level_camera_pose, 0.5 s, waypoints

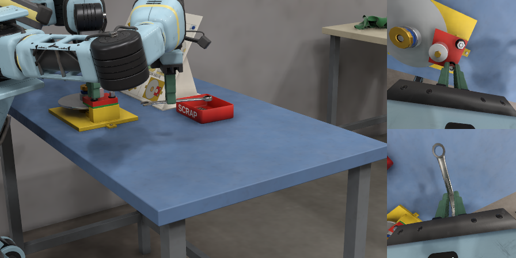R -63 400 1474, 1 100 1, 19 0 -98, 13. L -281 441 1689, 0 100 0, 64 0 -77, 12. Base. Camera 533, -1 31 95, 100 2 0
R484600618501600501519500402013 L430610672500600500564500423012 B500500500

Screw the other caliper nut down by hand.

R484600618501600501519500402000 L430610672500600500455500411000
